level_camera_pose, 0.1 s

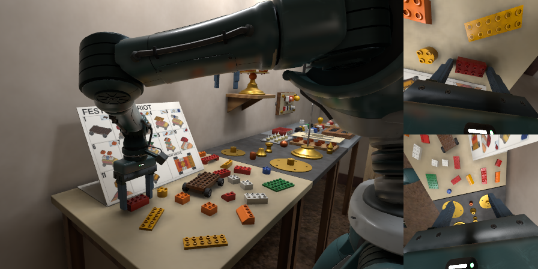R 96 7 981, 0 100 0, -77 0 64, 78. L -173 324 632, 0 100 0, -60 0 -80, 78. Base. Camera 346, 1 21 98, 100 -3 0
R524502495500600500423500564078 L457581408500600500440500420078 B500500500

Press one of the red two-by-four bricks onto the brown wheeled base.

hold
